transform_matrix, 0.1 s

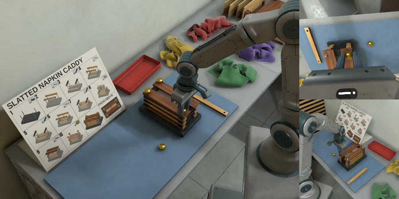R 431 -77 147, 1 1 -100, 44 90 1, 24. Base. Camera 350 760 1091, 17 -66 -73, -97 -24 0
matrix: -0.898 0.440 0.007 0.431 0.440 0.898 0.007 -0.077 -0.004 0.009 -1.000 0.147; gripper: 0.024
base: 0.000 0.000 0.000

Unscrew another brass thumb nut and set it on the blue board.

matrix: -0.890 0.456 0.007 0.431 0.456 0.890 0.007 -0.077 -0.003 0.009 -1.000 0.158; gripper: 0.000
